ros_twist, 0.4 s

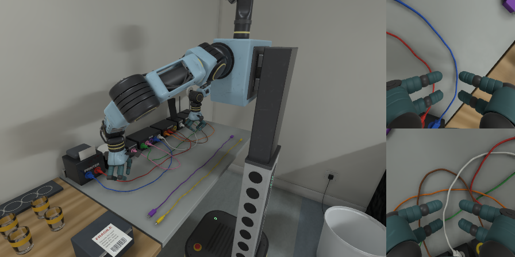R 340 -161 53, -3 3 -100, 55 84 1, 24, tips 19 -20 109, 19 20 109, -19 20 109, -19 -21 109. L 344 408 53, -8 3 -100, -52 85 7, 24, tips 19 20 109, 19 -20 109, -19 -20 109, -19 20 109. Base. Camera -232 823 566, 47 -79 -40, -85 -52 2

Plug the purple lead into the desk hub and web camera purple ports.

right_twist: {linear: {x: -0.210, y: -0.148, z: -0.011}, angular: {x: 0.01, y: 0.02, z: -1.09}}
right_gripper: {position: 0.024}
right_thumb: {thumb_x: 0.000, thumb_y: 0.000, thumb_z: 0.000}
right_index: {index_x: 0.000, index_y: 0.000, index_z: 0.000}
right_middle: {middle_x: 0.000, middle_y: 0.000, middle_z: 0.000}
right_ring: {ring_x: 0.000, ring_y: 0.000, ring_z: 0.000}
left_twist: {linear: {x: -0.205, y: 0.001, z: -0.011}, angular: {x: -0.05, y: -0.04, z: 1.05}}
left_gripper: {position: 0.024}
left_thumb: {thumb_x: 0.000, thumb_y: 0.000, thumb_z: 0.000}
left_index: {index_x: 0.000, index_y: 0.000, index_z: 0.000}
left_middle: {middle_x: 0.000, middle_y: 0.000, middle_z: 0.000}
left_ring: {ring_x: 0.000, ring_y: 0.000, ring_z: 0.000}
cmd_vel: {linear: {x: 0.000, y: 0.000}, angular: {z: 0.000}}
